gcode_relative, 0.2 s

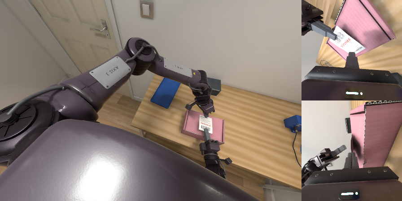R 431 -162 101, 93 34 -16, -16 -1 -99, 0. L 516 -134 126, -5 -50 -87, 69 61 -39, 0. Head 27 58. Camera 117 29 748, 46 24 -85, 46 -89 0

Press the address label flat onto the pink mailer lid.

T1 G91 G1 X-0.9 Y-0.5 Z-2.2 A0.0 B0.0 C0.0 S0.1
T2 G91 G1 X3.3 Y-15.4 Z-19.9 A0.0 B0.0 C0.0 S0.4
